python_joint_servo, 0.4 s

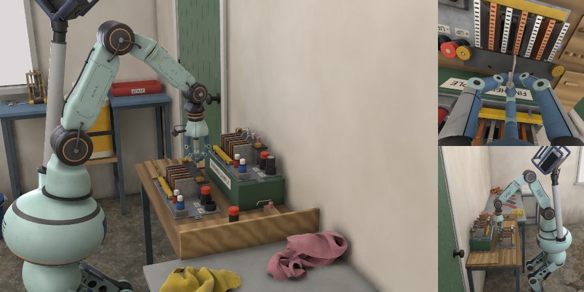R joints -9 12 112 -3 46 -61, 412 63 121, 1 0 -100, 33 94 0, 9, tips 0 -14 146, 9 5 147, -11 6 146. Torso joints 214. Base. Camera -87 -1645 782, 31 89 -33, 94 -33 -1
arm.servo_j([-0.152, 0.206, 1.957, -0.045, 0.794, -1.057])
arm.gripper.move(0.009)
arm.move_thumb(0.000, -0.014, 0.146)
arm.move_index(0.009, 0.005, 0.147)
arm.move_middle(-0.011, 0.006, 0.146)
torso.move(0.214)
base.move(0.000, 0.000, 0.000)

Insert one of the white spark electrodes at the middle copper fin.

arm.servo_j([-0.152, 0.210, 1.960, -0.047, 0.786, -1.055])
arm.gripper.move(0.000)
arm.move_thumb(0.000, -0.005, 0.142)
arm.move_index(0.000, -0.002, 0.142)
arm.move_middle(-0.003, 0.000, 0.141)
